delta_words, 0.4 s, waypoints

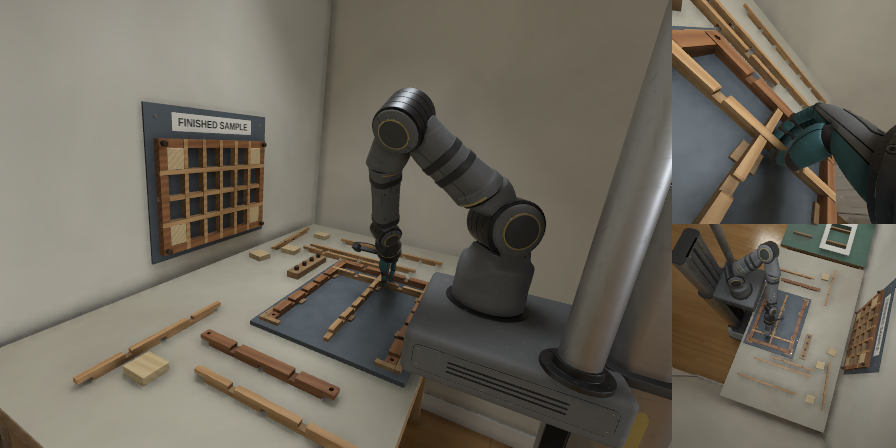R 184 405 882, 2 100 4, 46 -4 89, 14, tips 12 27 104, 20 53 105, 6 53 105. Base. Camera 1236, 2 27 96, 100 -9 0

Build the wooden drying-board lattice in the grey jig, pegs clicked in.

R left 36 up 31 away 43 tipaway 0 open 7t500496500i500503500m500502500
